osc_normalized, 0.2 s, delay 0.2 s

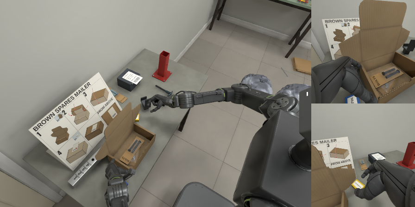R 580 -153 183, 41 58 -71, 82 -57 0, 19, tips 12 17 104, 13 61 105, 5 37 62, -9 34 55, -18 33 50. L 536 155 113, -3 -60 -80, -100 4 1, 57, tips 12 8 104, 13 -87 104, 5 -36 62, -8 -34 56, -18 -33 50. Base. Camera 296 366 975, 27 -55 -79, -85 -52 7

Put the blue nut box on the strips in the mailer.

[-0.001, 0.002, 0.001, 0.000, 0.000, 0.000, 0.51, 0.000, 0.000, 0.000, 0.000, 0.000, 0.000, 0.000, 0.000, 0.000, 0.000, 0.000, 0.000, 0.000, 0.000, 0.000, -0.023, 0.045, -0.165, -0.007, 0.000, 0.002, -0.42, 0.000, 0.000, 0.000, 0.000, 0.000, 0.000, 0.000, 0.000, 0.000, 0.000, 0.000, 0.000, 0.000, 0.000, 0.000, 0.000, 0.000, 0.000]
